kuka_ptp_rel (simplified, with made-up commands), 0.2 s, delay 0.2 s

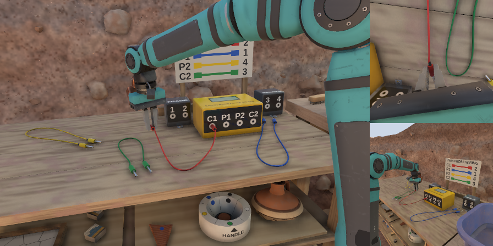R joints -50 8 97 -3 74 15, 499 513 58, 4 -2 -100, -60 80 -4, 14. Camera -267 306 355, 93 11 -35, 10 -99 -5

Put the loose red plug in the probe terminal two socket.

PTP_REL {A1 2.65, A2 -0.41, A3 1.29, A4 -3.26, A5 0.64, A6 4.22}
GRIP(0.0)
